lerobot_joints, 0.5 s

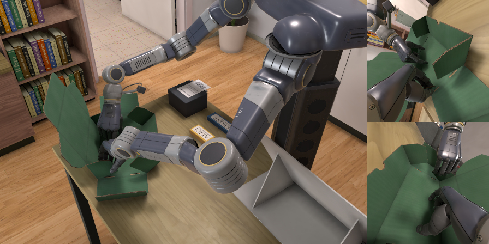R joints 30 45 -67 63 71 -63 -58, 529 -74 16, 0 1 -100, 27 96 1, 50, tips 16 2 124, 14 90 125, 6 44 73, -10 41 65, -21 39 59. L joints 39 69 -108 77 93 -31 -68, 545 86 46, 41 4 -91, 1 100 5, 0, tips 14 -39 124, 21 -53 125, 5 -54 125, -13 -53 122, -28 -52 109. Torso joints 587. Base. Camera 447 888 903, -12 -75 -65, -98 17 -1
{"right_j1.pos": 30.3, "right_j2.pos": 44.6, "right_j3.pos": -67.0, "right_j4.pos": 63.5, "right_j5.pos": 71.4, "right_j6.pos": -62.9, "right_j7.pos": -57.6, "right_grip.pos": 52, "right_thumb_x.pos": 15.7, "right_thumb_y.pos": 1.6, "right_thumb_z.pos": 124.1, "right_index_x.pos": 14.5, "right_index_y.pos": 89.8, "right_index_z.pos": 125.1, "right_middle_x.pos": 6.1, "right_middle_y.pos": 43.6, "right_middle_z.pos": 72.7, "right_ring_x.pos": -9.5, "right_ring_y.pos": 40.8, "right_ring_z.pos": 64.9, "right_little_x.pos": -20.9, "right_little_y.pos": 39.2, "right_little_z.pos": 58.8, "left_j1.pos": 38.6, "left_j2.pos": 69.4, "left_j3.pos": -107.6, "left_j4.pos": 76.9, "left_j5.pos": 92.5, "left_j6.pos": -31.1, "left_j7.pos": -68.0, "left_grip.pos": 0, "left_thumb_x.pos": 13.8, "left_thumb_y.pos": -39.3, "left_thumb_z.pos": 124.1, "left_index_x.pos": 20.9, "left_index_y.pos": -52.9, "left_index_z.pos": 124.7, "left_middle_x.pos": 4.5, "left_middle_y.pos": -53.7, "left_middle_z.pos": 124.7, "left_ring_x.pos": -12.7, "left_ring_y.pos": -52.7, "left_ring_z.pos": 122.3, "left_little_x.pos": -27.6, "left_little_y.pos": -51.7, "left_little_z.pos": 109.1, "t1.pos": 587.0, "forward.pos": 0.0, "left.pos": 0.0, "turn_left.pos": 0.0}

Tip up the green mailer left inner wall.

{"right_j1.pos": 30.1, "right_j2.pos": 43.4, "right_j3.pos": -67.0, "right_j4.pos": 61.0, "right_j5.pos": 72.0, "right_j6.pos": -61.7, "right_j7.pos": -60.5, "right_grip.pos": 50, "right_thumb_x.pos": 15.5, "right_thumb_y.pos": 4.2, "right_thumb_z.pos": 124.0, "right_index_x.pos": 14.6, "right_index_y.pos": 90.4, "right_index_z.pos": 125.3, "right_middle_x.pos": 6.1, "right_middle_y.pos": 43.6, "right_middle_z.pos": 72.1, "right_ring_x.pos": -9.5, "right_ring_y.pos": 40.8, "right_ring_z.pos": 64.0, "right_little_x.pos": -21.1, "right_little_y.pos": 39.2, "right_little_z.pos": 58.4, "left_j1.pos": 38.8, "left_j2.pos": 67.5, "left_j3.pos": -108.8, "left_j4.pos": 76.4, "left_j5.pos": 91.3, "left_j6.pos": -29.8, "left_j7.pos": -68.2, "left_grip.pos": 0, "left_thumb_x.pos": 19.2, "left_thumb_y.pos": -52.1, "left_thumb_z.pos": 119.9, "left_index_x.pos": 20.1, "left_index_y.pos": -48.1, "left_index_z.pos": 123.0, "left_middle_x.pos": 4.6, "left_middle_y.pos": -52.4, "left_middle_z.pos": 124.3, "left_ring_x.pos": -12.2, "left_ring_y.pos": -49.8, "left_ring_z.pos": 121.3, "left_little_x.pos": -27.7, "left_little_y.pos": -51.0, "left_little_z.pos": 108.7, "t1.pos": 585.5, "forward.pos": 0.0, "left.pos": 0.0, "turn_left.pos": 0.0}
